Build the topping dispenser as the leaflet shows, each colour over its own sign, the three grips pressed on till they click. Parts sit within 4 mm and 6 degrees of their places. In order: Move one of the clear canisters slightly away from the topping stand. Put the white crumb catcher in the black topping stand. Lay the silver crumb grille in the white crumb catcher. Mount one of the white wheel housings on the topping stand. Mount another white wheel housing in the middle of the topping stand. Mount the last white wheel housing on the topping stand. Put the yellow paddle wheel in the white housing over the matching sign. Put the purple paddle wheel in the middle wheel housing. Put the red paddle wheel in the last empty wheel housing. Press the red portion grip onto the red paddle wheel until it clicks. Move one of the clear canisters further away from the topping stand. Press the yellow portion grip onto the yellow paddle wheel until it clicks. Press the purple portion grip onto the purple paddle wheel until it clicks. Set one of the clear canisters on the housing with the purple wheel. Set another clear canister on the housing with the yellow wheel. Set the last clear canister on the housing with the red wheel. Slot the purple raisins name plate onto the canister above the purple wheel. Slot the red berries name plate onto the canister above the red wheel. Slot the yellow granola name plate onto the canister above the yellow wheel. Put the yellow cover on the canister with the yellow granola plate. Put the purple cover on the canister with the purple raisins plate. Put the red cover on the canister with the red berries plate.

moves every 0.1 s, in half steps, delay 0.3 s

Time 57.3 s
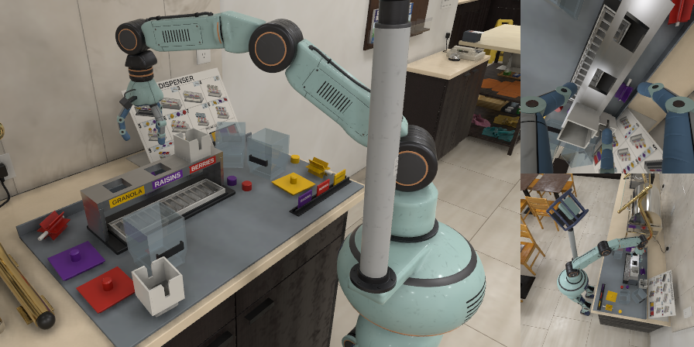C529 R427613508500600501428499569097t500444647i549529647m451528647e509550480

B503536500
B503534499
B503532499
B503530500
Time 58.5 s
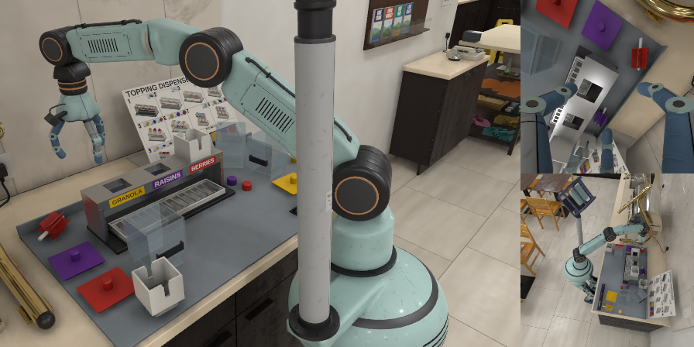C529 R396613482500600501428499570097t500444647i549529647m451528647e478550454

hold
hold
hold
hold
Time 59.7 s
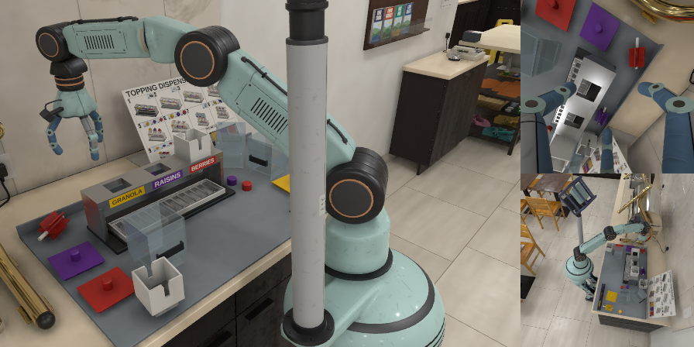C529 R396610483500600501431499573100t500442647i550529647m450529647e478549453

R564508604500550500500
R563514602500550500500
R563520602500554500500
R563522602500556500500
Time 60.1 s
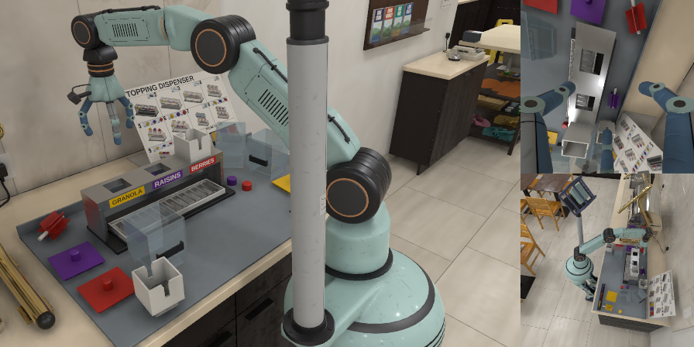C529 R409608504500600501454499589102t500441647i551530647m449529647e485545462

R562528603500556500500
R561532601500556500500
R560538598501554498500
R559542595503554499500
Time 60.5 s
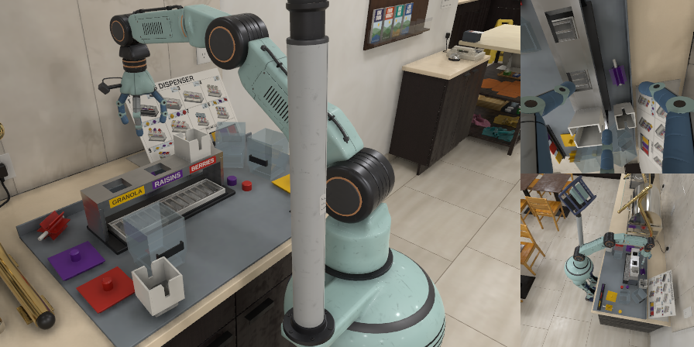C529 R424613529499600500498500600102t500441647i551530647m449529647e492548475

R557552592502550501500
R554562588500546500500
R543574574500538500500
R534582556502532501500
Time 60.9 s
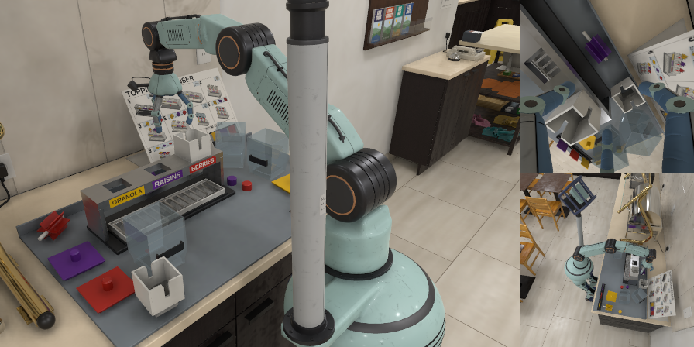C529 R435620547500600500534500594102t500441647i551530647m449529647e494553484

R520574531503524499500
R507558513503516499500
R499532502
R498510499500502500500
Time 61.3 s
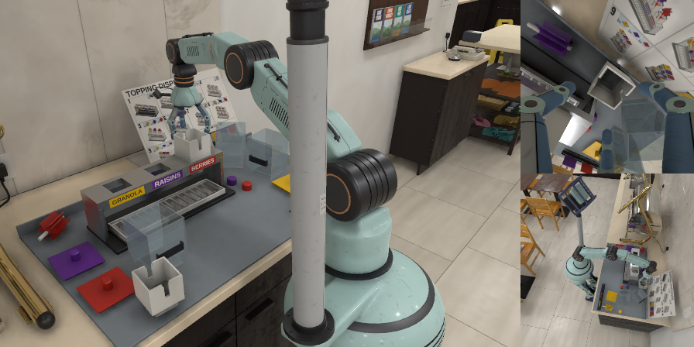C529 R445636563499600499561501580102t500441647i551530647m449529647e497565494

hold
R500500500
hold
hold
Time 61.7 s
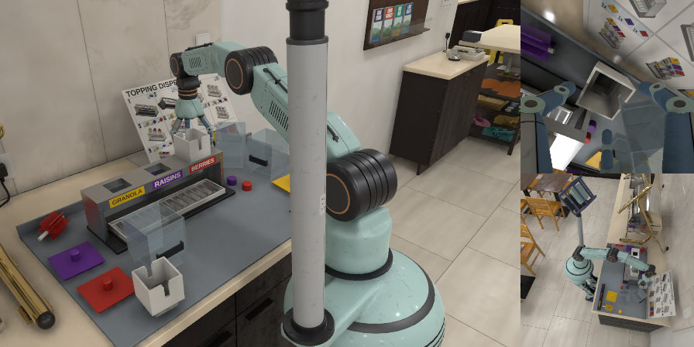C529 R446644565500600500566500575102t500441647i551530647m449529647e497568496

R500514500
R500530500
R500538500500498500500
R499538502
R500538500
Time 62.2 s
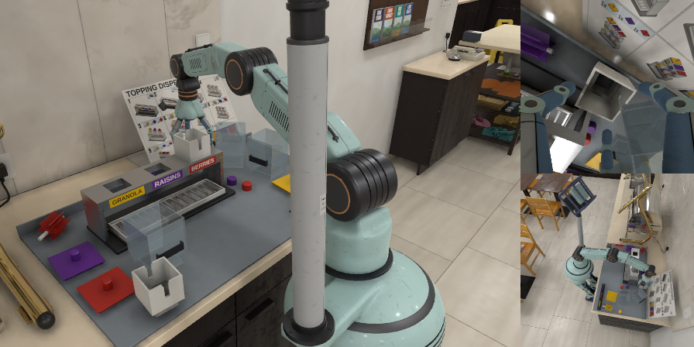C529 R446646565500600500566500575102t500441647i551530647m449529647e497568496

R500540500
R498536499
R498530499
R500518500
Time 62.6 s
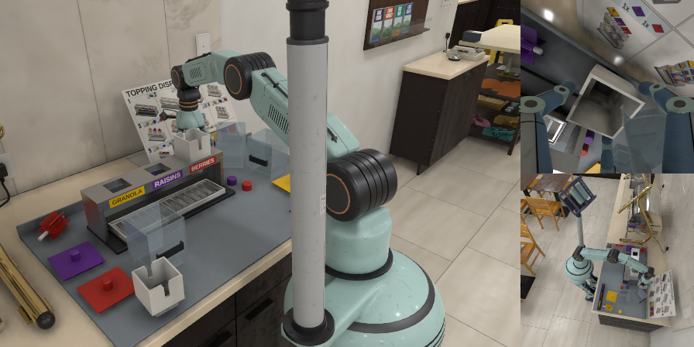C529 R446654565500600500566500575102t500441647i551530647m449529647e496571497

hold
hold
hold
Rt500507500i497498500m503498500
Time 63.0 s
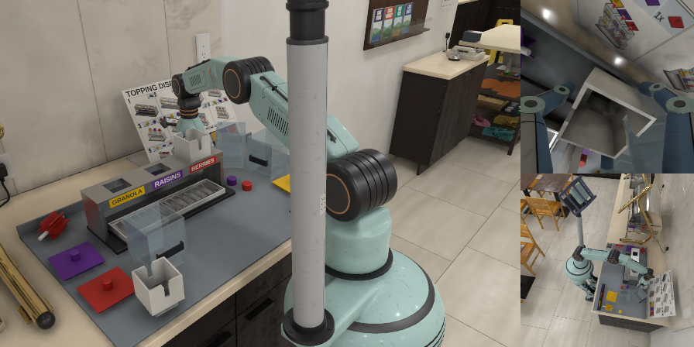C529 R446660565500600500566500575102t500441647i551530647m449529647e495574497

hold
Rm504498500
Rt500501500i497498500m504498500
Ri497498500m504498500
Rt500495500i497498500m504498500
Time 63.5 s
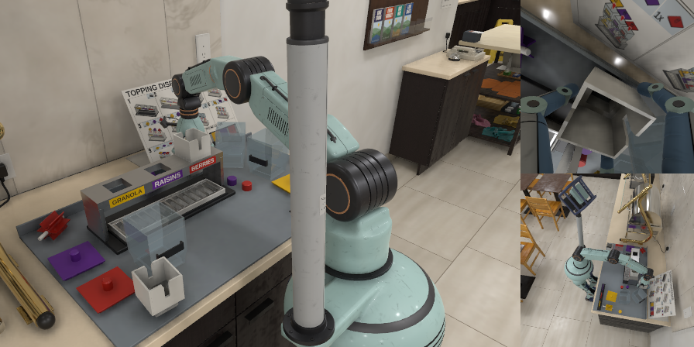C529 R446660565500600500566500575094t500447647i548528647m451528647e495574497

Rt500496500i496498500m504498500
Ri496498500m504498500
Rt500503500i498499500m502499500
Rt500511500i489494499m511494499
Rt500519498i478488496m522488495
Rt500523496i470484492m530484492
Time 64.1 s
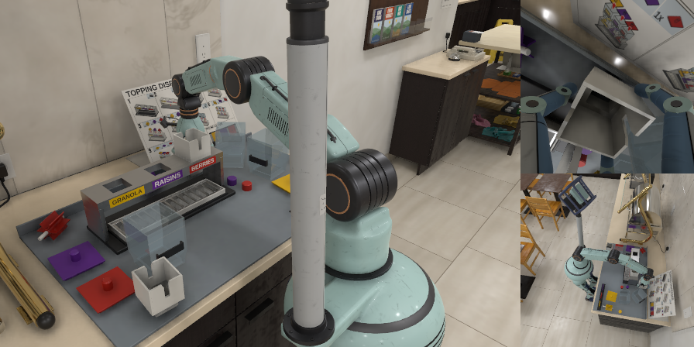C529 R446660565500600500566500575091t500443647i545526647m456525647e495574497

hold
hold
Rt500519497m529485492
hold
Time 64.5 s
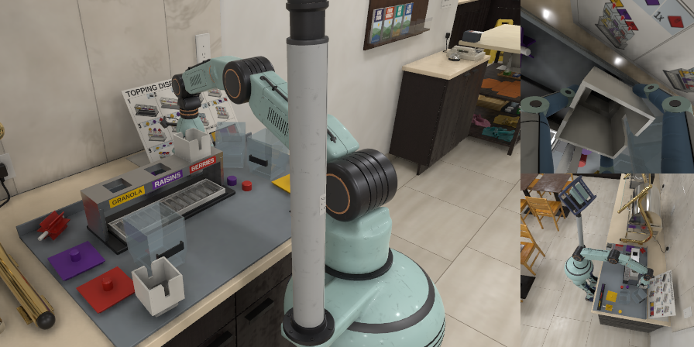C529 R446660565500600500566500575082t500451646i544524647m457523647e495574497

hold
R497472501502498501500
R491442500503496504500
R483414498508486506500
R475398496512474506500
R468384488514462507500
R468384479515454505500
